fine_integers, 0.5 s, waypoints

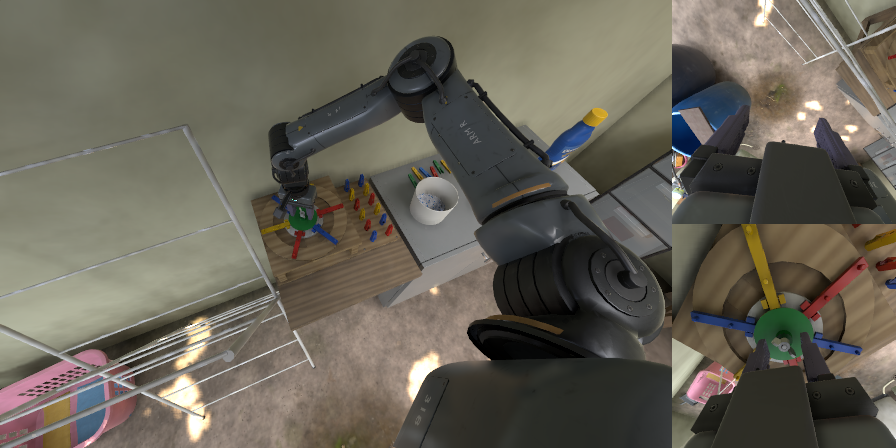R 521 -329 143, 0 0 -100, -93 -37 0, 46. L 320 250 554, 0 0 -100, 0 -100 0, 94. Base. Head -55 62. Camera 197 -53 835, 27 -39 -88, -82 -58 0
52078,-32909,14312,-25962,17687,-4,4584,31989,24982,55440,-31415,5,-6,9400,0,0,0,-9555,10773

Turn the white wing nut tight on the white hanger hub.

52093,-32935,14266,-26036,17613,10,1285,31983,24988,55433,-31414,7,-4,9400,17,1,2,-9449,10755
